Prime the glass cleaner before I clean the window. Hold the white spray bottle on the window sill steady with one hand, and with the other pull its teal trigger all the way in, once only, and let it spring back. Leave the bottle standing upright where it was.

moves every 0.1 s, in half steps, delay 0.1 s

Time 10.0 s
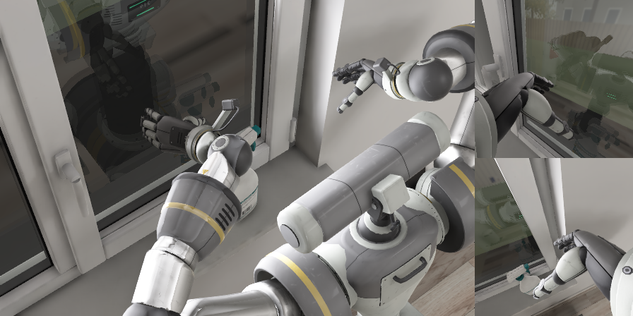C555 R548789491427568490502517599081t513490603i518589604m503590605r489590602l476588586e630785524 L471787472495563577599513495080t513510603i518411604m503411605r489410602l476412586e469776364

hold
R501492496e490500505 L503492497e511488493
R505478493502500501500e478494509 L505476493502500501500e530464482
R507460492e474486505 L505456491e546438475
R507448492501500503500e476480502 L507444492501500503500e549426478
R503446497e477478498 L503444497e544426485
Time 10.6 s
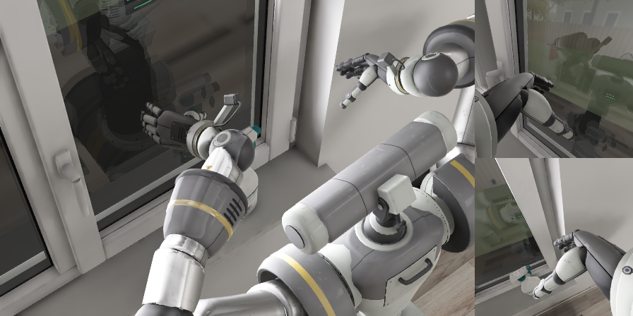C555 R549781489426567491502515599081t513490603i518589604m503590605r489590602l476588586e625782524 L472778470495562578599514495080t513510603i518411604m503411605r489410602l476412586e477765359

R497454503e484478496 L497456503e535434492
R493462506e491478495 L493464506e527440495
R496466505e495480496 L497466503e522442498
R497466503499500497500e493480495 L499468504499500497500e522440500
R496474505e494484498 L496476505e516442504
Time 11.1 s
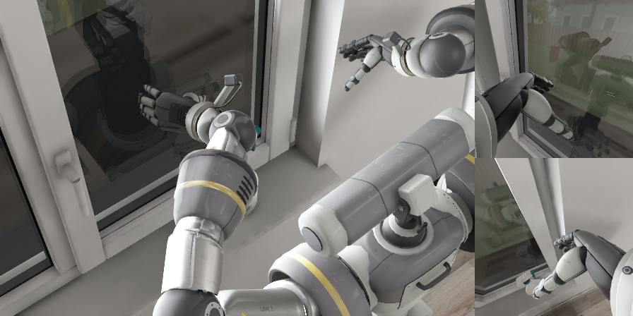C555 R548771490427567491502516599081t513490603i518589604m503590605r489590602l476588586e623778524 L472768471495562578599514495080t513510603i518411604m503411605r489410602l476412586e483751358

R495490509e490498503 L493492508e509462505
hold
R497502503
L500498500
hold
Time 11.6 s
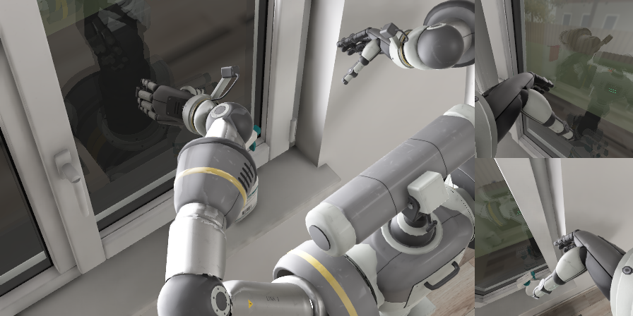C555 R547769491427568490502516599081t513490603i518589604m503590605r489590602l476588586e621776524 L471767472496563578599513495080t513510603i518411604m503411605r489410602l476412586e486743359

hold
Rm500497500
Ri498500500m500480498r500487501l500496502
Ri496500500m501457483r500463494l502476506
Ri496500500m502453463r502447471l505451493
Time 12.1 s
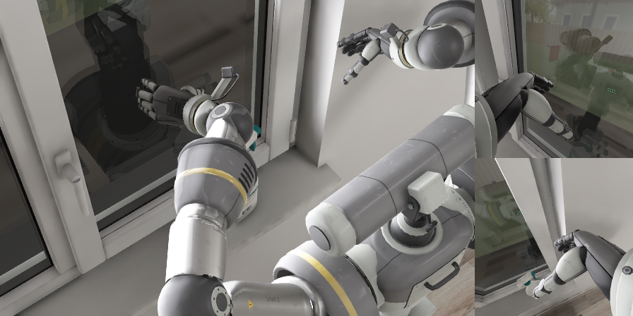C555 R547769491427568490502516599081t513490603i517589604m503577605r489582603l476585587e621776524 L471767472496563578599513495080t513510603i518411604m503411605r489410602l476412586e486743358

Ri497500500m501470463r502459456l506450469
Rm501489477r502482463l504471462
Rr501497482l501493471
Rm500499495r500500497l500500490
Rr500500496l501500496
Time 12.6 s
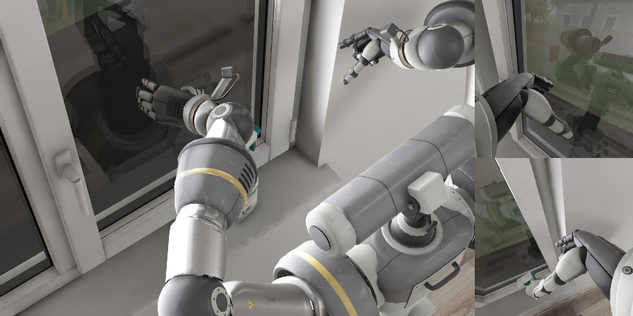C555 R548768491427568490502516599061t513489603i513589604m505537566r492534559l482533553e621776524 L471767472496563578599513495080t513510603i518411604m503411605r489410602l476412586e486743358

R497502501498502499500l500500498 L500504496500500494500
R491506501r500500497e503494497 L500510489500498487500
R485512501499504497500e501490496 L500520483503498480500
R480516501498506495500e491486495 L501526479506498472500
R477518500498508495500e489482494 L501532479506498468500
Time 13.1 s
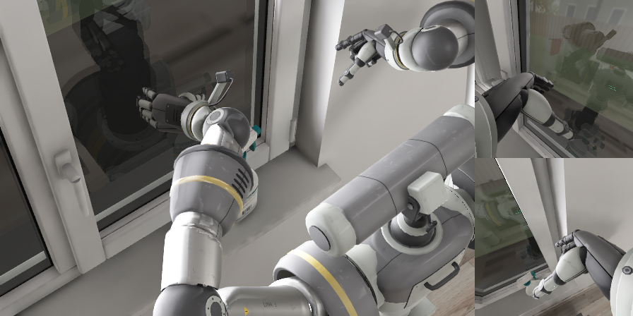C555 R545770491428569491505517598061t513489603i513589604m505537562r492534556l482532550e621775523 L471770470502562579600502496080t513510603i518411604m503411605r489410602l476412586e484746356

R474520501498508495500e493478491 L500538478503498465500
R476522502498508495500e499478491 L501542479503498463500
R478522502500508496500e498476489 L503544482504498461500
R477522500500508496500e492474488 L502546484501500462500
R477522500500508496500e492474488 L504548484501500462500
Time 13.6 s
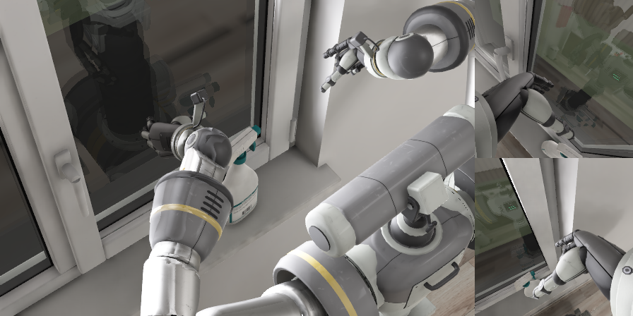C555 R539776492431572495513519597061t513489603i513589604m505537562r492534556l482532550e620770521 L472780464520555581595468498080t513510603i518411604m503411605r489410602l476412586e477756351

R479526499500510496500e492472486 L505552487501500462500
R481526499500510496500e490474486 L506552489501500462500
R479526499500510496500e489472485 L505550491501500462500
R479526499501510496500e487472484 L507552492501500462500
R482526497501510496500e482476487 L509552493501500464500
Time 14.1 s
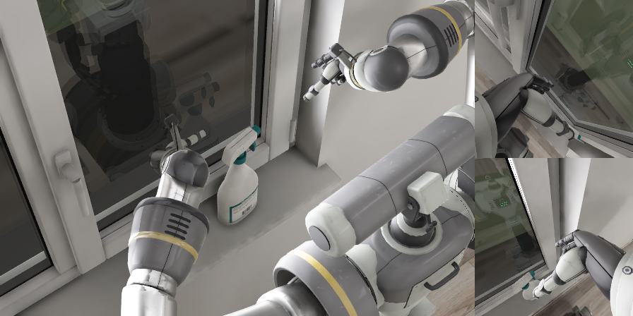C555 R533783491434575501522518596061t513489603i513589604m505537562r492534556l482532550e617762517 L474793461538543582578438497080t513510603i518411604m503411605r489410602l476412586e469770347

R484528498501510496500e479478488 L509554493499500463500
R485528499503510497500e480476484 L510554495500500461500
R485528499503510497500e478480485 L511554498501500462500
R486530497503510497500e471488491 L513554499501498464500
R486530497503510497500e468492494 L513554499501498464500
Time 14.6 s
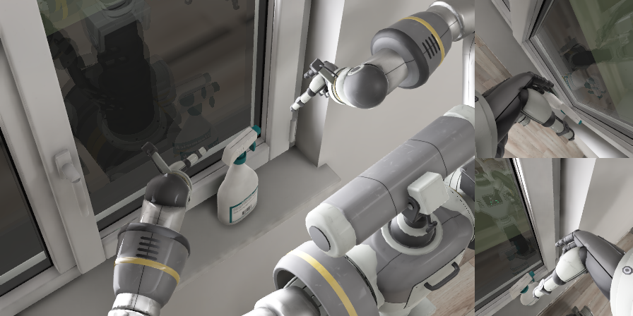C555 R529791491436577509531515594061t513489603i513589604m505537562r492534556l482532550e611756514 L477807460550527582552415497080t513510603i518411604m503411605r489410602l476412586e464785345

R488530498503510499500e470488489 L515554499501498462500
R491528496504510500500e475478480 L517552500501498462500
R493528495504510500500e475478480 L517552500501496462500
R493528495504510500500 L517552500503496463500
R493530497504512500500 L519552501503494465500
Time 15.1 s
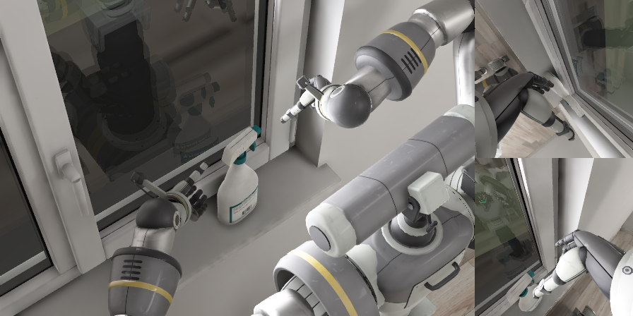C555 R527798490439577517540512591061t513489603i513589604m505537562r492534556l482532550e604752510 L482821460554508584520402496080t513510603i518411604m503411605r489410602l476412586e462800344

R493530497506510500500e470488484 L518552503501494464500
R495528496506510500500e474480478 L520550503501494462500
R498526493506510502500e474482478 L523550502503492463500
R498528493506510502500e470488482 L523548502503490465500
R498530495506508502500 L523548502501490464500
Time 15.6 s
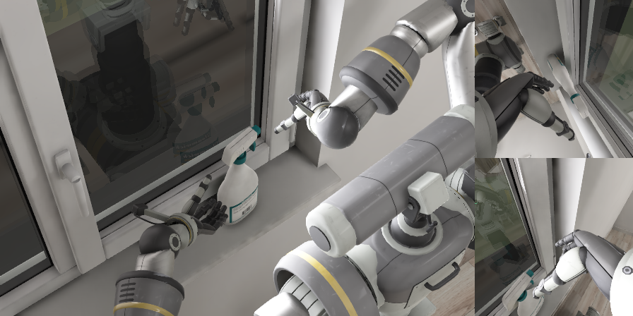C555 R525807490440575528549507587061t513489603i513589604m505537562r492534556l482532550e594748505 L488835461546487588483402494080t513510603i518411604m503411605r489410602l476412586e464817342

R497528497506508502500 L522548504501490464500
R496528494507508505500e458514497 L525548503501488464500
R496528492507508505500e456516496 L525546503502488467500
R496528492507508505500e458512493 L525544503502486467500
R495528492507508505500 L526542505500486466500
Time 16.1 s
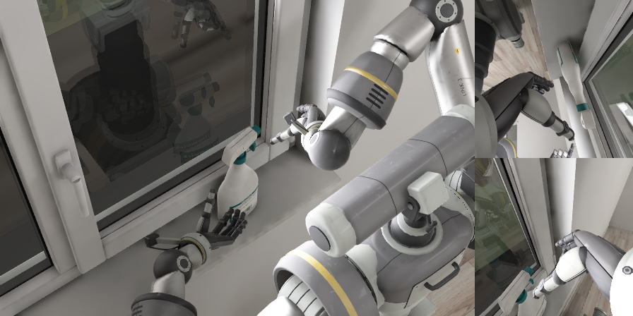C555 R524814488440571536555504583061t513489603i513589604m505537562r492534556l482532550e586750504 L493846462532474591456411490080t513510603i518411604m503411605r489410602l476412586e468829341

R495528490507508505500 L526542505500484466500
R495528492509506505500 L526542505500484466500
R493526491508504507500 L526540505499482468500
R493526491508504507500 L526538505499482468500
R493526491508504507500 L526536505499482468500
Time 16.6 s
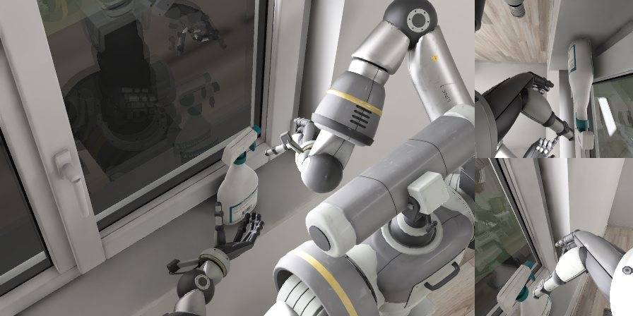C555 R523821486439565545560501580061t513489603i513589604m505537562r492534556l482532550e575753500 L499856463508467594433429481080t513510603i518411604m503411605r489410602l476412586e476844340

R490524492508504507500 L525536507499480468500
R490522492508504507500 L527534508499478470500
R491522495508502507500 L526530510499478470500
R491524495509502505500e465526491 L524526511499480470500e523532507
R489522494509502505500e465534497 L523524513499478470500e522530510
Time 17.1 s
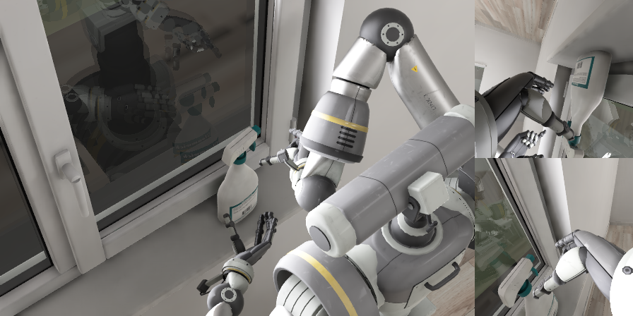C555 R520827485436557551562499579061t513489603i513589604m505537562r492534556l482532550e565756496 L505865465480469593420450467080t513510603i518411604m503411605r489410602l476412586e485855340

R488520493508500507500e468536499 L523524513499478470500e523532513
R489518496510500508500e471532498 L522520515499478470500e529534515
R491518496510500508500e471532498 L520516516498478471500e532538516
R489518496508500507500 L516512519498478471500e535538520
R489518496508498507500 L516510521499476470500e536540524
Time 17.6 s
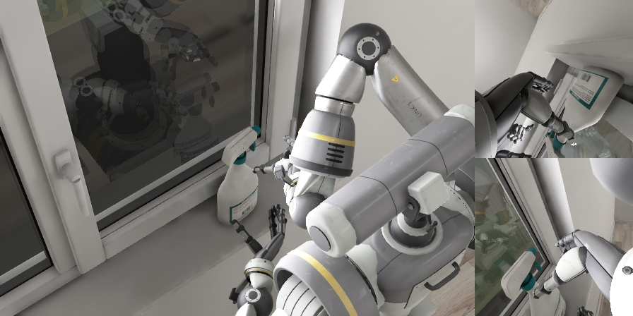C555 R517832483433549556563497578061t513489603i513589604m505537562r492534556l482532550e556765495 L510871469454480587418473450080t513510603i518411604m503411605r489410602l476412586e493864343

R489516496510498508500 L514504525499476470500e538540529
R489516496508498507500e477508476 L512500526500478472500e539540532
R490514498507498505500e481504478 L508496524501480475500e537534531
R492510499507498505500e485506484 L505494521500482477500
R494506500505498504500e490504488 L504492518501486481500
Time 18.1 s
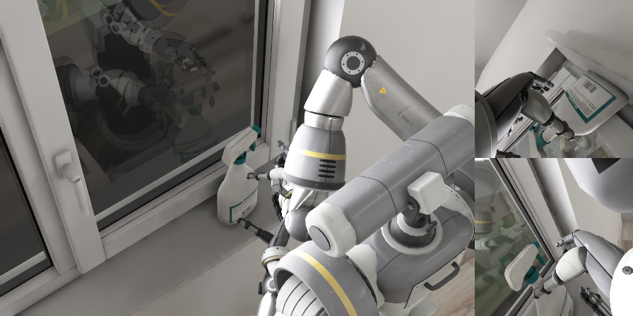C555 R514835483429540558562495579061t513489603i513589604m505537562r492534556l482532550e550768490 L512872475434495575425493434080t513510603i518411604m503411605r489410602l476412586e503874351

R494506500503498503500e493500491 L503492516500490487500
R496504499 L501496509501494492500
hold
hold
hold
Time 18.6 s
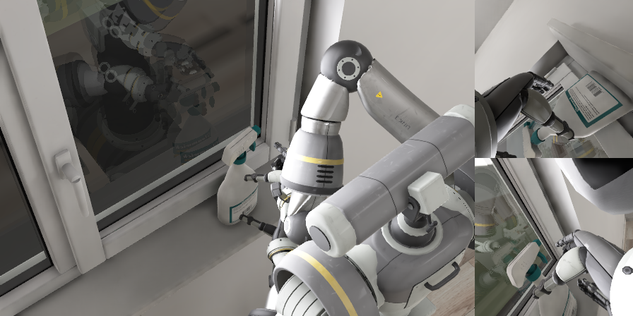C555 R513836482428538558561494579061t513489603i513589604m505537562r492534556l482532550e548769488 L512871478429500571429500429080t513510603i518411604m503411605r489410602l476412586e507878356

L500500500
Lt500502500i500497499m500499500
Lt500508496i500491495m500494497r500497499l500499499
Lt499514492i500485491m500490494r500490495l499494496
Lt498516489i500484489m500483489r500487492l499491493
Lt500513490i500485489m500488491r500486490l498485486
Lt500508493i500490491m500491493
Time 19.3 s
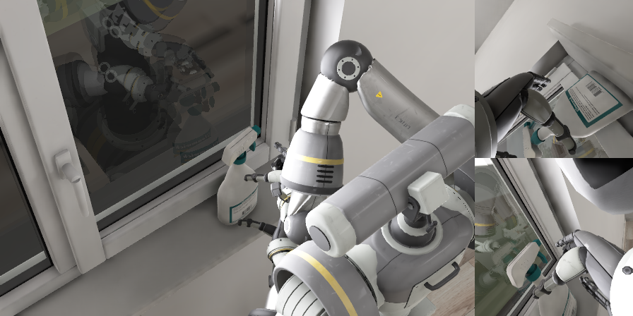C555 R513836482428538558561494579061t513489603i513589604m505537562r492534556l482532550e548769488 L512871478429500571429500429080t511525594i518398598m503397597r489399596l476407582e507878355

Li500497496m500494495r500493494l499492492
Lt500502498i500498496r500495495
Lt501501499l499497496
L490506509l499497496
L477516521r500499500
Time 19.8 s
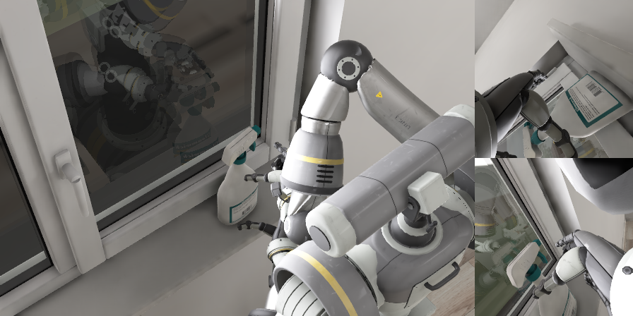C555 R513836482428538558561494579061t513489603i513589604m505537562r492534556l482532550e548769488 L512871478429500571429500429080t513531589i518390590m503389591r489389587l475397573e507878356

L467524532500498500500
L463526535
L463520535
L467516532500500500500t500499501i500501501m500501501r500502501l501502502
L473510526t500496504i500504504m500505504r500505504
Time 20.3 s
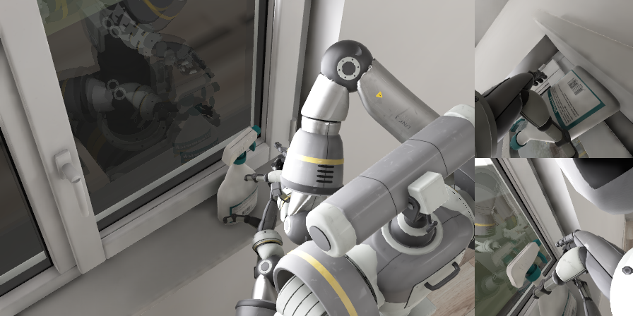C555 R513836482428538558561494579061t513489603i513589604m505537562r492534556l482532550e548769488 L503876486429500570430500429080t513531589i518390590m503389591r489389588l474396571e505880362

L481504516t500496503i500503502m500502501
L491500507t500500499r500501500
Lt500499501i500502501m500501501r500501501
L500500500t500496503i500505503m500503502
Lt500501499i500499500m500500501r500500501l500501502
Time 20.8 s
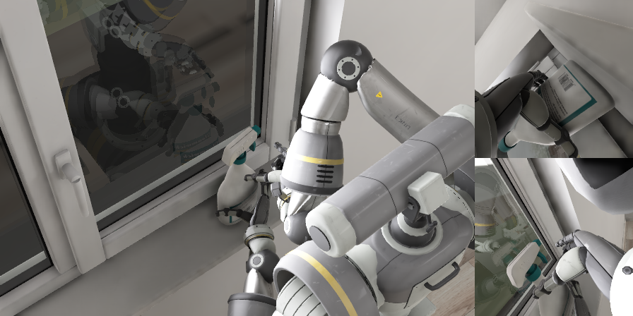C555 R513836482428538558561494579061t513489603i513589604m505537562r492534556l482532550e548769488 L500877489429500570430500429080t513528592i518394593m503392593r489393591l476400576e503880365

Lt500499501i500502502m500502502r500503502l501504504
Lt500497503i500503503m500504504r500506504l501505505
Lt500497503i500506504m500505504
Lt500497502i500506504m500506504r500505504l500505504
Lt500497502i500506504m500506504r500505503
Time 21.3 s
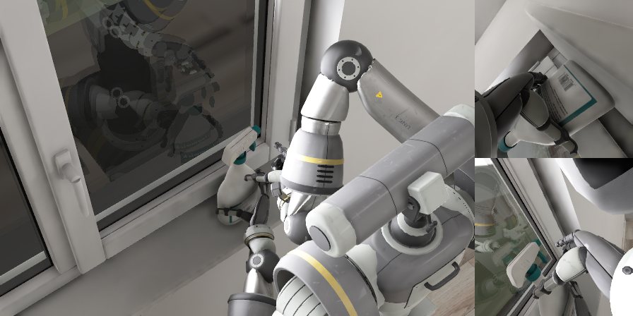C555 R513836482428538558561494579061t513489603i513589604m505537562r492534556l482532550e548769488 L500877489429500570430500429080t513524595i517400598m503398598r489399596l477406581e503880365

Li500505503m500506503r500505503l500504503
Lt500497502i500505503m500506503r500505503l500504503
Lt500496502i501500500m500505503r500504503l500505504
Lt500495503m500505503r500504503l500505503
Li500499499m500499500r500505503l500504502
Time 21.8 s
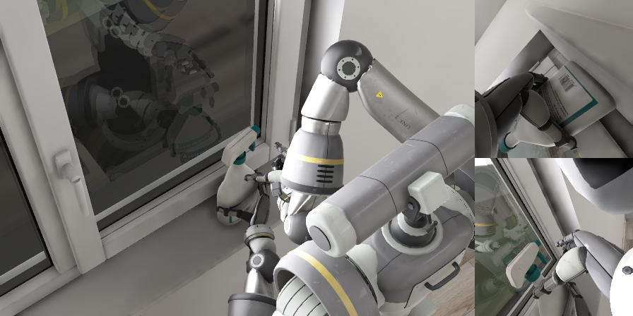C555 R513836482428538558561494579061t513489603i513589604m505537562r492534556l482532550e548769488 L500877489429500570430500429080t513520598i518403600m503405603r490405600l476412585e503880365

Lt500494502i500506502m500502500r500505502l500499499
Lt500483505i499512505m500506501l500498499
Lt501473506i499516505m500510501r500507502
Lt501473506
Lt501471505i500517505m500511502r500508502l500502501
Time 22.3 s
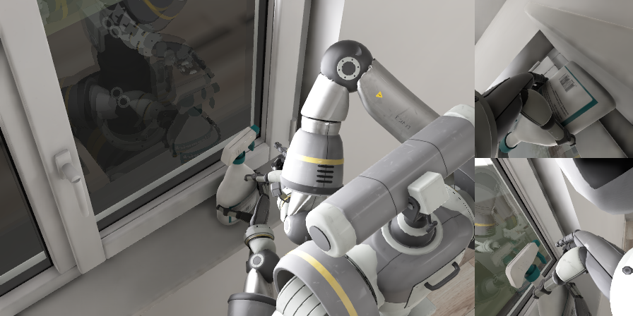C555 R513836482428538558561494579061t513489603i513589604m505537562r492534556l482532550e548769488 L500877489429500570430500429080t513516600i518406601m503406603r489406601l476411585e503880365

hold
hold
R486508510t500503501i500498501e499512508 Lm500512502l500499500
R473518522503498499500t500505501i500496501e499528521
R464524527e497534525
R464522527500498500500t500506501i500495501e502532524 Lt499474504m500513502l500502501
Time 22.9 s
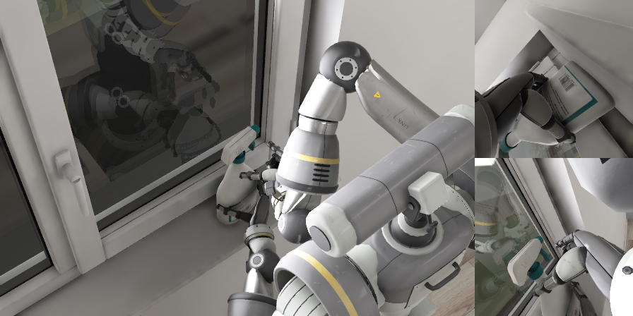C555 R510839485428537558560493580055t513493604i513585605m505537562r492534556l482532550e548772490 L500877489429500570430499429080t513515601i518404601m503405603r489405600l476411585e502880365

R467518524t500501500i500501499e503532525
R475514521t500502500e504532523
R480510514t500504500i500505499e504526518
R485506511t500505500e504514512 L500502500
R492504505t500505500e500510504
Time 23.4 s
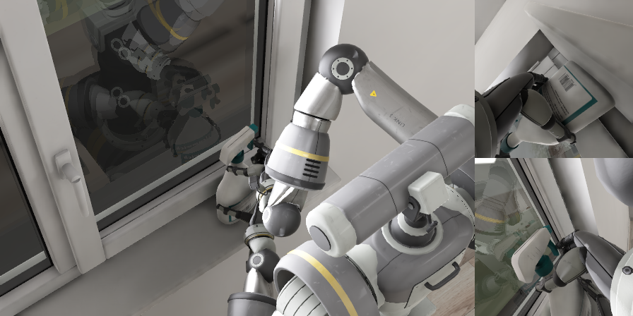C555 R502843491427537558560493580049t513499605i513584605m505537562r492534556l482532550e549781497 L500877490429500570430500429080t513515601i517404601m503405603r489406600l476413586e502880366

Rt500504500
Rt500504500 Lt498474504r501509503
Rt500504500
R498500499t500504500
Rt500504500 Lr501511503
R496500499t500503500
R495500496t500503500
